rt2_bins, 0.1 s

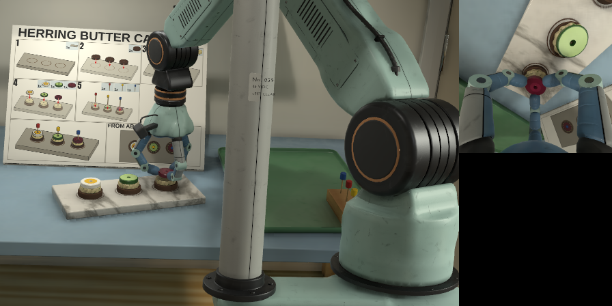R 476 289 40, 0 0 -100, 92 40 0, 28, tips 0 -23 132, 19 10 131, -20 10 132. Base. Camera -916 326 604, 93 -11 -34, -9 -99 7

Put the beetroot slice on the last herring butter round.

0 128 128 127 128 128 128 232 128 128 128 128 128 128 128 128 128 128 128 128
